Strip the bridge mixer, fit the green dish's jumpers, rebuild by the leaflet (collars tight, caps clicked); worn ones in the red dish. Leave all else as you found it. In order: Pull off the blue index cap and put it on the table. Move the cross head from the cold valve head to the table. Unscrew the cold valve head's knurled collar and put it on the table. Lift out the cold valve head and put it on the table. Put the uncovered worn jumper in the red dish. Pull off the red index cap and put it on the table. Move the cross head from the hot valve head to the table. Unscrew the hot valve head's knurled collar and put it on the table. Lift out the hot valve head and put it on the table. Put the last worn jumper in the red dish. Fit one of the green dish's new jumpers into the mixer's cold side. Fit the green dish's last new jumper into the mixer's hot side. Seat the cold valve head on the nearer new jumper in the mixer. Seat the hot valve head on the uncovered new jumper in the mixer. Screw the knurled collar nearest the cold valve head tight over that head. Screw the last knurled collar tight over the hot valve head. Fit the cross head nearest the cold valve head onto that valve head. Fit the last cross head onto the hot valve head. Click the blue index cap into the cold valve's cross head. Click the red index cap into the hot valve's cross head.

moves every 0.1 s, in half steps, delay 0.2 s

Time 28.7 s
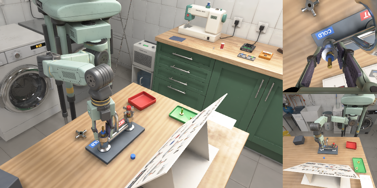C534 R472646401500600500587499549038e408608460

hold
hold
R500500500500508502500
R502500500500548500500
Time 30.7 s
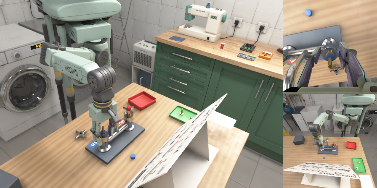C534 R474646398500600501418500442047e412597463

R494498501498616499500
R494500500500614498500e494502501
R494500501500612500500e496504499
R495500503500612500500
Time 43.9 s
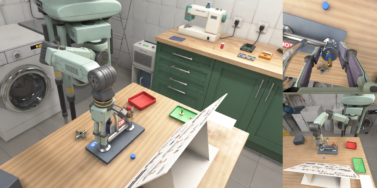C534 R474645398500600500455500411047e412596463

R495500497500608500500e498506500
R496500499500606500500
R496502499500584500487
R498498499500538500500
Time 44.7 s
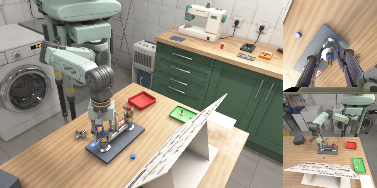C534 R473645397501600500400501499038e412595464

R500502500500474502495
R502502501500432502500
R504502501500402502500
R505502503500392502500
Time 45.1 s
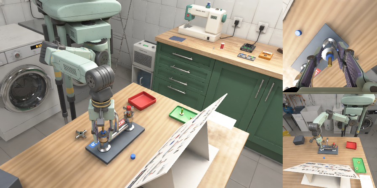C534 R473645397500600500401500485038e412596464

R503502503500394502500
R503502505500390502500
R501502506500392502500
R501502506500394502500
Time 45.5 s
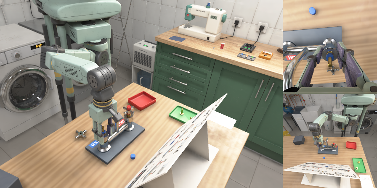C534 R474645398500600500442501419038e412600462

R500502506500394502500
R497502505500390500500
R497502505500392500500
R497502505500392502500
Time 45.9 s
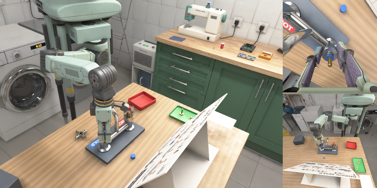C534 R474645399500600500518500402038e411603461

R495502503500392502500
R494502501500394502500
R494502501500392502500
R494502501502392501500e497494503
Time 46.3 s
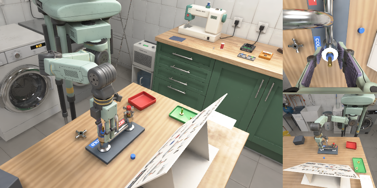C534 R474645401500600500584500445038e410606460

R494502500502392501500
R494502500500392502500
R496500499500416500500
R498498499500460500500
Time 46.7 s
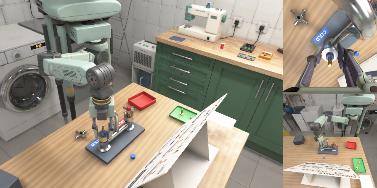C534 R472645401500600500597500523038e409607461

R500496498
hold
hold
hold
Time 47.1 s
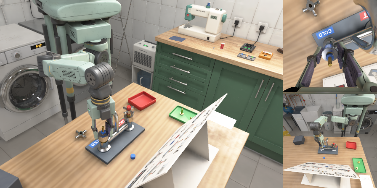C534 R472645401500600500587500549038e408608460

R500486500
R500468500
R502440500
R500424502500502500500
R499424502500512500500
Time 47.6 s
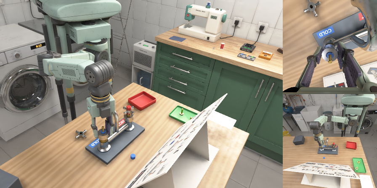C534 R472641400500600500587500549038e409606461

R492440500500524500500
R477468498500536500500
R460496496500546500500
R441530495500554500500
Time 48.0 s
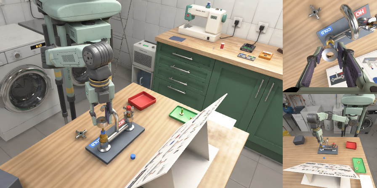C534 R471626401500600500591500541038e413599462

R434556494500558500500
R433574495500562500500
R439582495500562500500
R443584496500562500500e449528519
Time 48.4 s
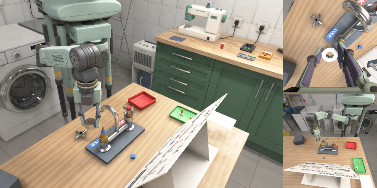C534 R460631399500600500600500503038e405600465

R448578497500562498500
R456564497500558498500
R462554497500554500500
R475538498500548500500
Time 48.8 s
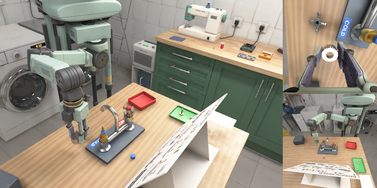C534 R447649399500600500590500457038e393607469

R483522498500540500500
R494508500500524500500
hold
R500500500
